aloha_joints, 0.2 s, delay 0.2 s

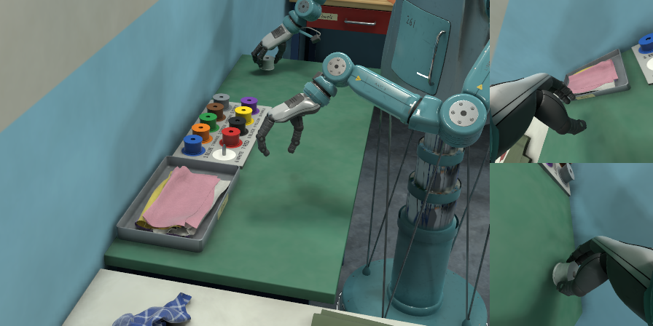R joints 71 102 -127 101 -34 -20 101, 249 -622 43, 2 -40 -91, 100 6 0, 41, tips 15 17 124, 21 73 125, 4 74 125. L joints 47 24 -54 99 14 -77 51, 554 109 148, 13 0 -99, -99 5 -13, 50, tips 15 -15 124, 21 -79 125, 4 -79 125. Torso joints 389. Base. Camera 1188 1389 917, -34 -80 -49, -92 38 2
[0.818, 0.416, -0.938, 1.726, 0.238, -1.345, 0.896, 0.52, 0.015, -0.015, 0.124, 0.021, -0.079, 0.125, 0.004, -0.079, 0.125, 1.237, 1.780, -2.213, 1.760, -0.594, -0.352, 1.756, 0.43, 0.015, 0.017, 0.124, 0.021, 0.073, 0.125, 0.004, 0.074, 0.125, 0.389, 0.000, 0.000, 0.000]

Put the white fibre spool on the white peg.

[0.818, 0.416, -0.938, 1.725, 0.238, -1.344, 0.895, 0.52, 0.015, -0.014, 0.124, 0.021, -0.079, 0.125, 0.004, -0.079, 0.125, 1.069, 1.856, -1.979, 1.890, -0.361, -0.361, 1.524, 0.28, 0.016, 0.029, 0.122, 0.021, 0.067, 0.124, 0.004, 0.069, 0.124, 0.389, 0.000, 0.000, 0.000]
